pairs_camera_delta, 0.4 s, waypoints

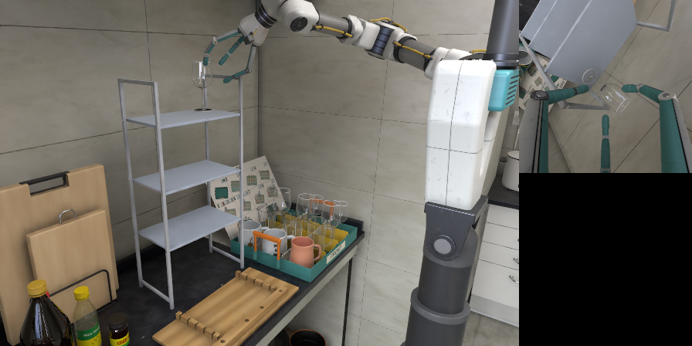R -126 -319 1163, -66 49 57, -55 -83 8, 74, tips 0 -44 199, 37 22 199, -38 22 199. Base. Camera 746, 1 -95 -31

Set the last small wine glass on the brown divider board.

position x=-52 y=+9 z=+43 rotation rx=+0.4 ry=+0.2 rz=+0.4 grip=+1 thumb thumb_x=+0 thumb_y=+0 thumb_z=+0 index index_x=-1 index_y=+0 index_z=+0 middle middle_x=+1 middle_y=+0 middle_z=+0 | base forward=+0 left=+0 turn_left=+0.0
